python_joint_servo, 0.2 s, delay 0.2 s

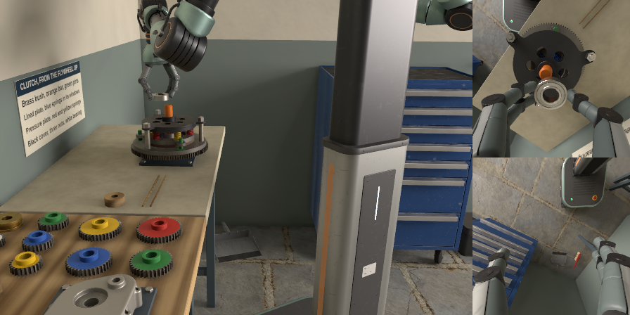R joints -23 51 133 46 -96 -58, 302 -338 227, 0 0 -100, 0 100 0, 126, tips 0 -75 146, 12 74 147, -12 74 147. L joints -2 30 112 33 -106 -69, 399 345 201, 0 -3 -100, -16 99 -3, 44, tips 0 32 146, 12 -29 147, -12 -31 147. Torso joints 917. Base. Camera -878 785 455, 83 -46 -32, -48 -88 1
right.servo_j([-0.397, 0.884, 2.314, 0.797, -1.681, -1.017])
right.gripper.move(0.126)
right.move_thumb(0.000, -0.075, 0.146)
right.move_index(0.012, 0.074, 0.147)
right.move_middle(-0.012, 0.074, 0.147)
left.servo_j([-0.038, 0.525, 1.959, 0.580, -1.858, -1.199])
left.gripper.move(0.044)
left.move_thumb(0.000, 0.032, 0.146)
left.move_index(0.012, -0.029, 0.147)
left.move_middle(-0.012, -0.031, 0.147)
torso.move(0.917)
base.move(0.000, 0.000, 0.000)

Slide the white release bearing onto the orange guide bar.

right.servo_j([-0.393, 0.878, 2.312, 0.795, -1.686, -1.021])
left.servo_j([-0.104, 0.479, 1.992, 0.534, -1.845, -1.199])
left.gripper.move(0.030)
left.move_thumb(0.000, 0.027, 0.145)
left.move_index(0.012, -0.027, 0.147)
left.move_middle(-0.012, -0.027, 0.146)
